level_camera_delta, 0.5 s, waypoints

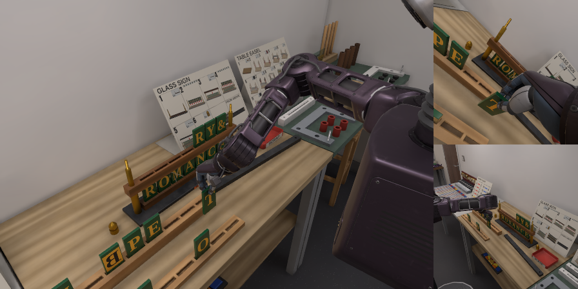R -32 583 606, 0 100 1, -74 0 67, 3, tips 13 31 105, 20 47 105, 6 47 106, -8 35 47, -18 35 43. Base. Camera 729, -1 58 82, 100 1 0

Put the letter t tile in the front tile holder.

R524536437499499500497t501513496i498494497m499493497r500499501l500500500 B500500500
